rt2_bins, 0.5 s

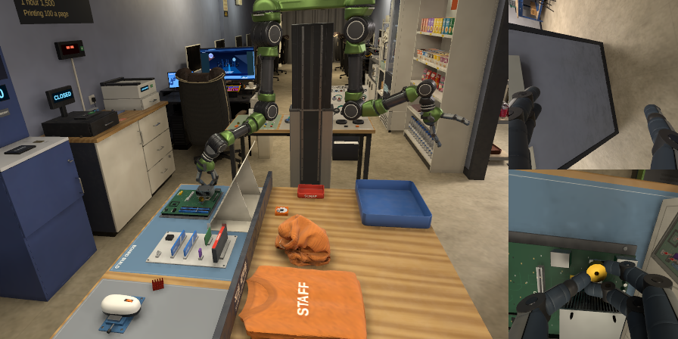R 379 -504 874, 1 1 -100, -21 98 1, 3, tips 0 -12 141, 12 20 145, -12 -4 137. L 266 634 1123, 32 71 -62, -26 -56 -78, 126, tips 0 75 145, 12 -74 147, -12 -74 147. Base. Camera 1871 36 1624, -90 -18 -39, -17 98 -5

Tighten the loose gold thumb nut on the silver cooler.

0 127 128 128 127 130 35 255 128 128 128 128 127 127 128 129 128 128 127 128 128 128 128 0 128 128 128 128 128 128 128 128 128 128 128 128
